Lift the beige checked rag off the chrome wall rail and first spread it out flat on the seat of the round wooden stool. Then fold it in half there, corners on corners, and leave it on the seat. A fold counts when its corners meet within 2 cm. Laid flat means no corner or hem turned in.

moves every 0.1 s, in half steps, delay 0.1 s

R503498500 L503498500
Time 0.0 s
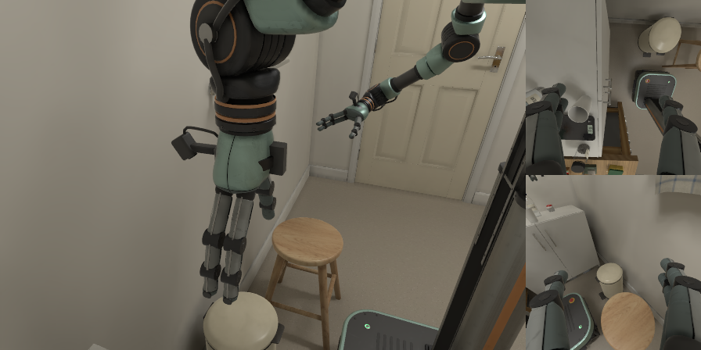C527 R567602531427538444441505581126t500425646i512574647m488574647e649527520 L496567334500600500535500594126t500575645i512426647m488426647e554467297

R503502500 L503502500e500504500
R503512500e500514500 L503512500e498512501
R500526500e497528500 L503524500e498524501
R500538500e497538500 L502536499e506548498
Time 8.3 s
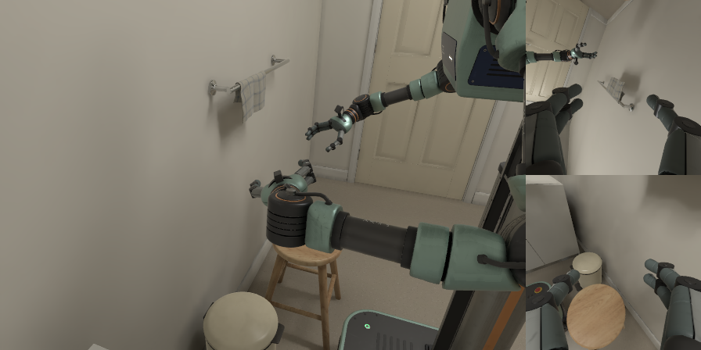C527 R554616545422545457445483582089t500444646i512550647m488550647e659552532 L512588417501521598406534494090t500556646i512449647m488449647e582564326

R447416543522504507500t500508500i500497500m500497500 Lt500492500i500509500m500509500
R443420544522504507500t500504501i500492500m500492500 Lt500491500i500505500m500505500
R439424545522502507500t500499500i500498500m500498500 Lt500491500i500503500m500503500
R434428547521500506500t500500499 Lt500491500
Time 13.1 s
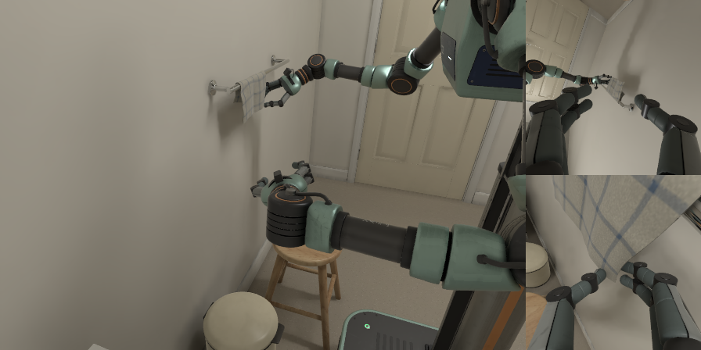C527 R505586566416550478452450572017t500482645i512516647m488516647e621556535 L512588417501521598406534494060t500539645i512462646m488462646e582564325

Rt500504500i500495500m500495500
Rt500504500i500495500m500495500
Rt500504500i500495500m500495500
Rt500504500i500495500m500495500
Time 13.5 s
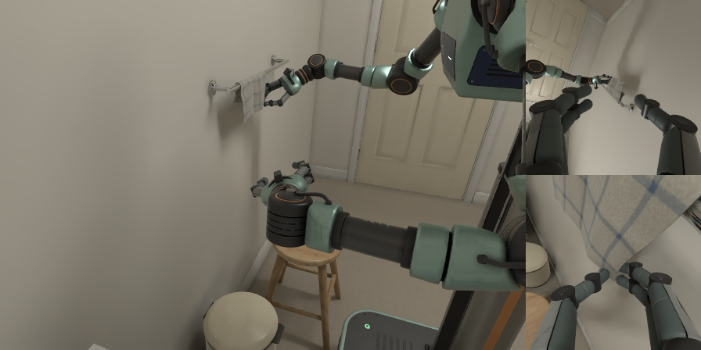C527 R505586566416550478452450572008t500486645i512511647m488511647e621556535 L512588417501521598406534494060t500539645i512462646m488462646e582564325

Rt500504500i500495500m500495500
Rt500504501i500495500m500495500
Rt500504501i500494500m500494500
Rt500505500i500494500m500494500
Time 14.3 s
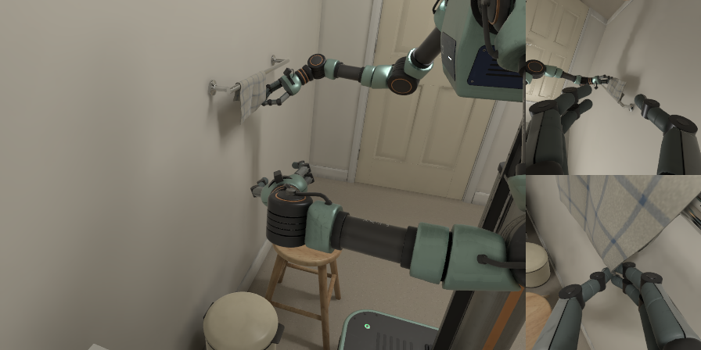C527 R505586566416550478452450572000t500491647i512504648m488504648e621556535 L512588417501521598406534494060t500539645i512462646m488462646e582564325

Rt500513494i500490495m500490496
hold
hold
hold
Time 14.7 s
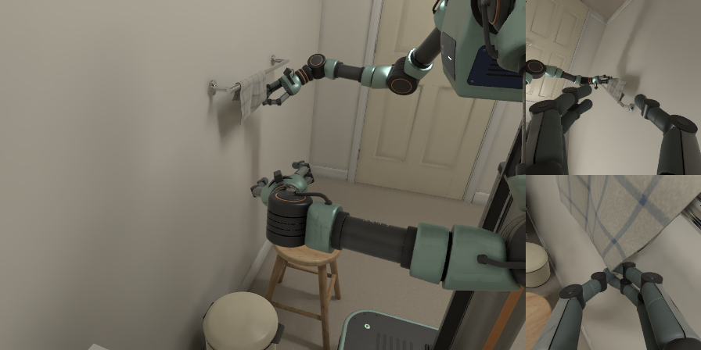C527 R505586566416550478452450572000t500493646i512504648m488499646e621556535 L512588417501521598406534494060t500539645i512462646m488462646e582564325

hold
hold
hold
hold
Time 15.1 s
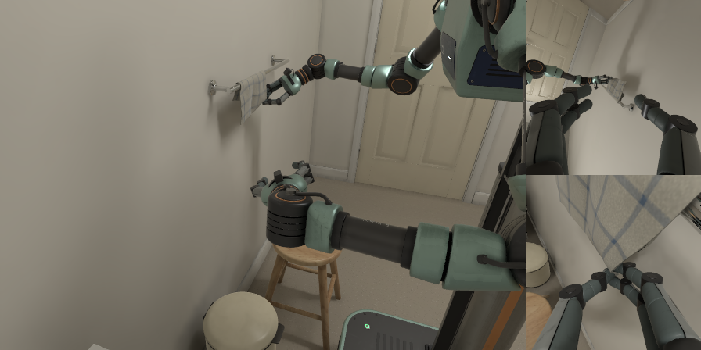C527 R505586566416550478452450572000t500493646i512504648m488499646e621556535 L512588417501521598406534494060t500539645i512462646m488462646e582564325

hold
hold
hold
hold
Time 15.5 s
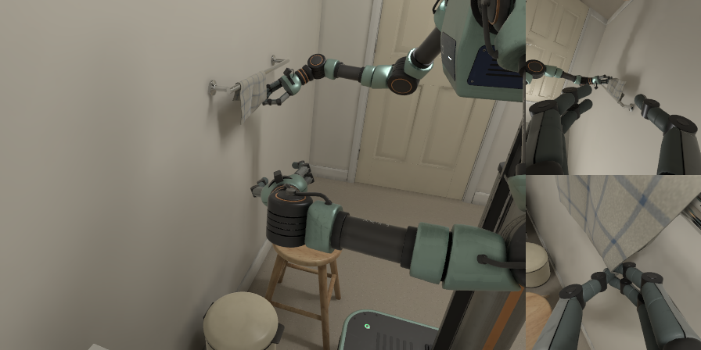C527 R505586566416550478452450572000t500493646i512504648m488499646e621556535 L512588417501521598406534494060t500539645i512462646m488462646e582564325

R509488498502498506500
R517476496508494512500
R527460492514490519500
R533450490518488524500i500490496
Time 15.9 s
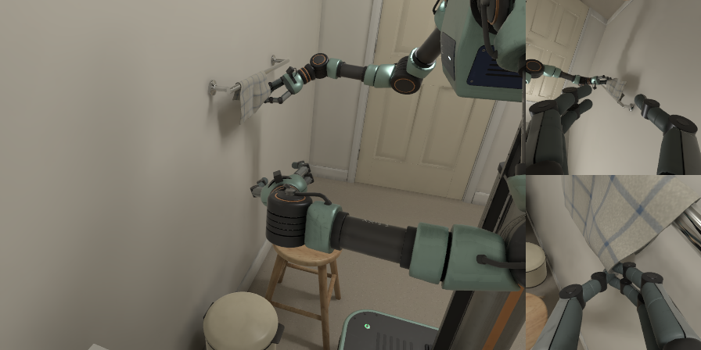C527 R507583566414546478453445568000t500493646i512504648m488499646e624556536 L512589417501521598406534494060t500539645i512462646m488462646e582564325

R539444487521486527500
R541440486521486527500
R541440483524484527500
R538442477527484525500
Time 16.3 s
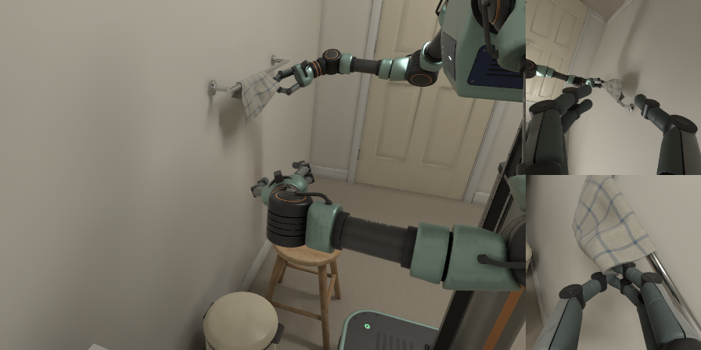C527 R515571563409533475459427554000t500493646i512504648m488499646e637551541 L512588417501521598406534494060t500539645i512462646m488462646e582564325

R536450468527482522500
R534454460527480519500
R532464454527480519500
R529470445529478518500
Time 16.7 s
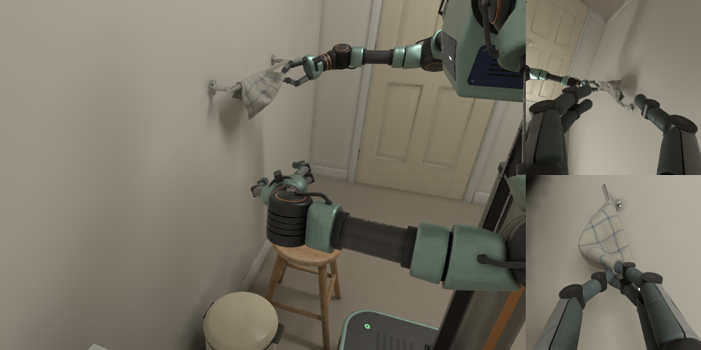C527 R522561557408525469465413534000t500493646i512503648m488499646e648540546 L512588417501521598406534494060t500539645i512462646m488462646e582564326

R528478441527476516500
R526480438526476515500
R524482439526474515500
R523482441527474516500
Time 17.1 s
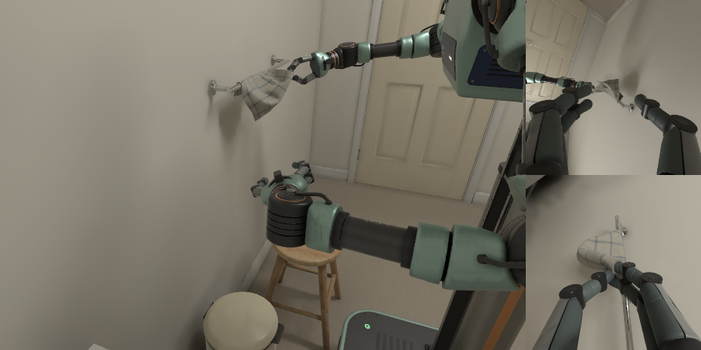C527 R527557545412522459471405511000t500493646i512503648m488499646e654530550 L512588417501521598406534494060t500539645i512462646m488462646e582564326

R521484442524474516500
R521484442523474517500
R521484442523474517500
R520486440524474519500
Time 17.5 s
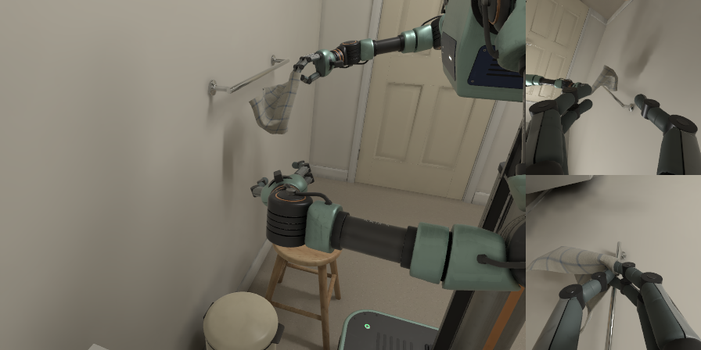C527 R531554534417520448481402492000t500493646i512503648m488499646e656524552 L512588417501521598406534494060t500539645i512462646m488462646e582564326

R516486439524476521500
R511486440523478523500
R509486437521482524500
R504488435522484528500
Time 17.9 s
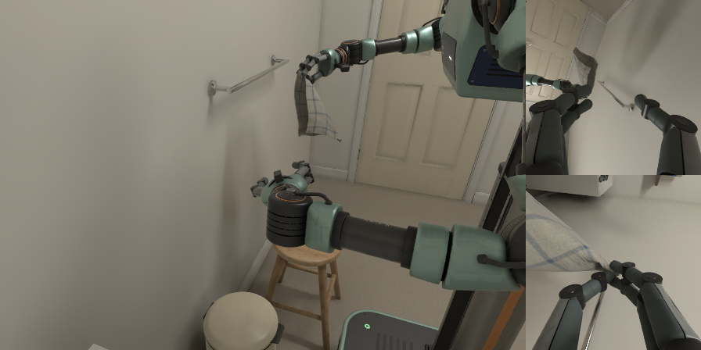C527 R534552520424518437501404472000t500493646i512503648m488499646e656525552 L512588417501521598406534494060t500539645i512462646m488462646e582564326

R500490436521486530500
R494490436521488530500
R492490433522490531500
R490490434521490530500
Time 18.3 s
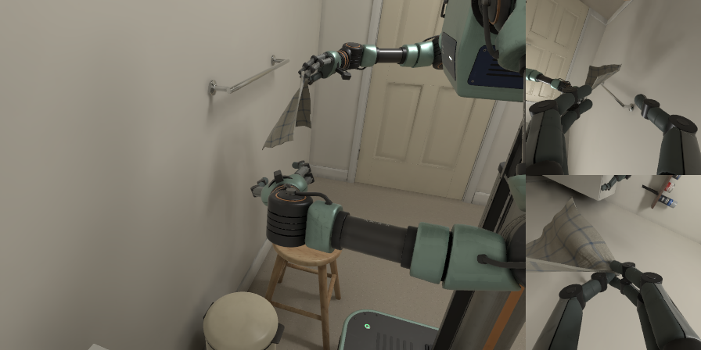C527 R534550508427513433521411460000t500493646i512503648m488499646e656538545 L512588417501521598406534494060t500539645i512462646m488462646e582564326

R488492431522490528500
R485492428524488527500
R485492428525486526500
R485492431528486523500
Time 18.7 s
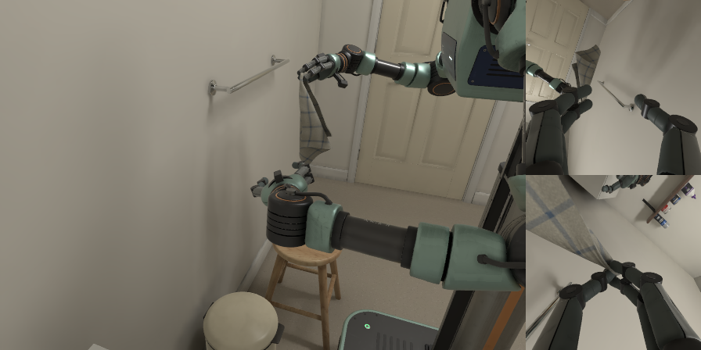C527 R530548492431508429544427448000t500493646i512503648m488499646e650556531 L512588417501521598406534494060t500539645i512462646m488462646e582564326

R484490429528484520500
R485490428530484519500
R485490428530484516500
R486490432527484513500
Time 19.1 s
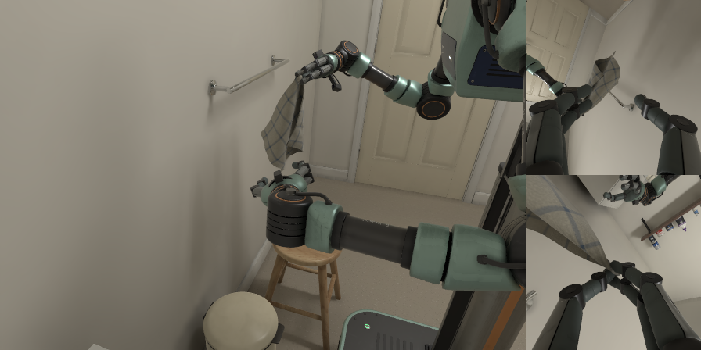C527 R527547477437513423560446441000t500493646i512503648m488499646e637570514 L512588417501521598406534494060t500539645i512462646m488462646e582564326

R488492447521486509500
R494494463515490505500
R499496480508494503500
hold
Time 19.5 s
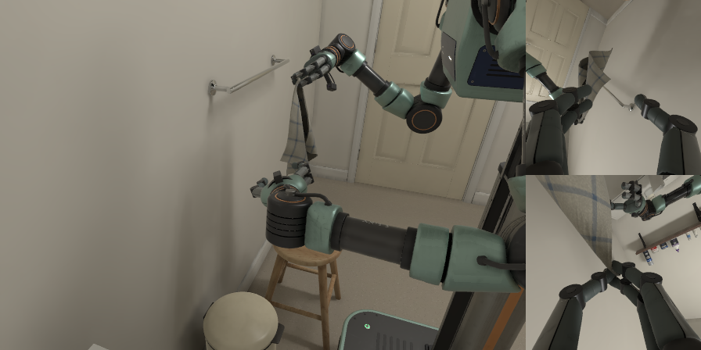C527 R524546467443521421568458440000t500493646i512503648m488499646e624576496 L512589417501521598406534494060t500539645i512462646m488462646e582564326

hold
R504498502
hold
hold
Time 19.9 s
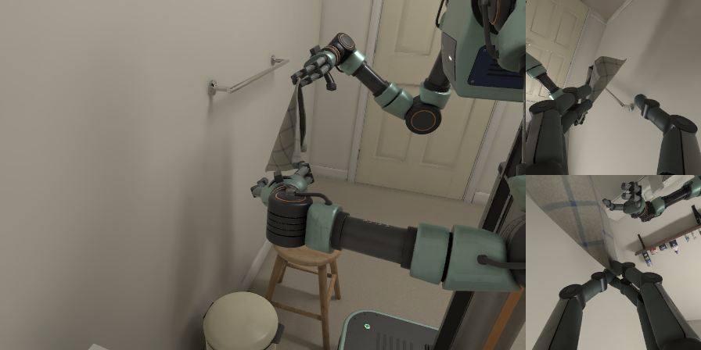C527 R525546467443521420569459440000t500493646i512503648m488499646e622576495 L512588417501521598406534494060t500539645i512462646m488462646e582564326

hold
hold
R503500500 L503500500
R503504500 L503504500
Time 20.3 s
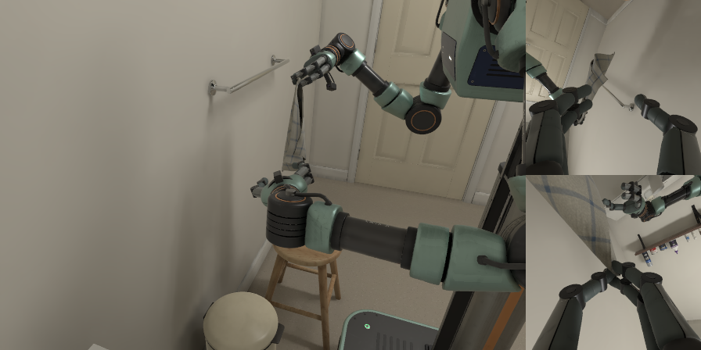C527 R525546467443521420569459440000t500493646i512503648m488499646e622576495 L512589417501521598406534494060t500539645i512462646m488462646e582564326

R503510500e499514498 L503512500e498514501
R503518500e497524500 L503518500e497524500
R503528500e496534501 L502528499e499532498
R501534502e498538501 L500534500e497538500
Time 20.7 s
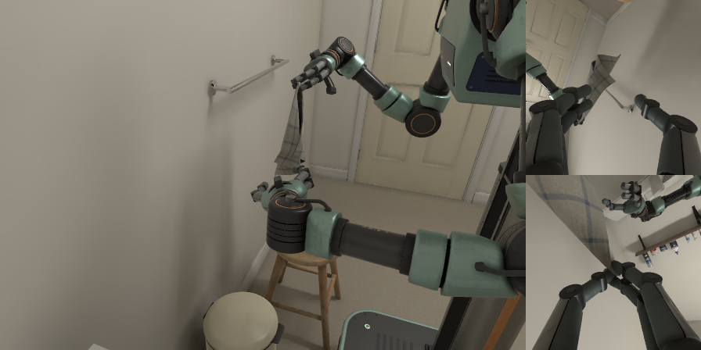C527 R525549467443521420569458440000t500493646i512503648m488499646e623579495 L512592417501521598406534494060t500539645i512462646m488462646e582567326

R503542500e500544500 L503542500e498544501
R503546500e502544499 L503546500e501546504
R503554500e506546495 L503554500e502550509
R503550500e503544497 L501548502e500548506
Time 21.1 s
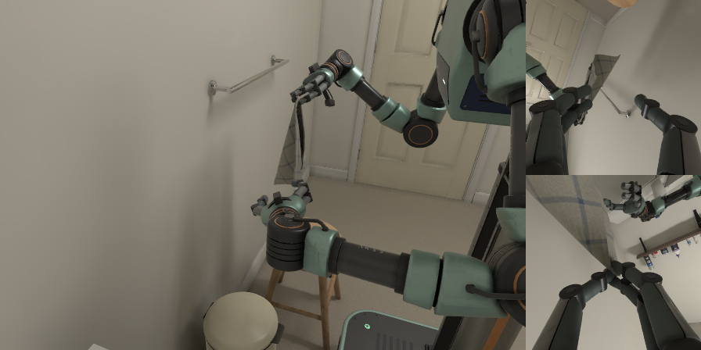C527 R525559467443521420569459440000t500493646i512503648m488499646e623587495 L512602417501521598406534494060t500539645i512462646m488462646e582575326

R503544500e500544497 L503544500e500544503
R501540502e499544498 L502542499e498544501
R501540502e499544498 L502542499e498544501
R503542500e499544498 L503540500e498544501
